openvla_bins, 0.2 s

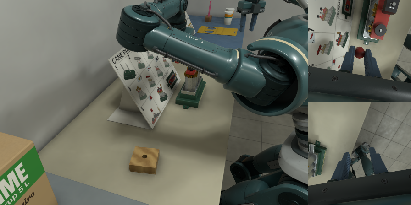R 431 -344 1098, 1 84 55, 97 -15 20, 41. L 90 -170 909, 10 72 69, 93 18 -32, 21. Base. Camera 570, -2 -84 -55

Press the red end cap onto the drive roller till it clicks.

128 128 128 128 128 128 94 151 104 145 127 127 128 22 128 128 128
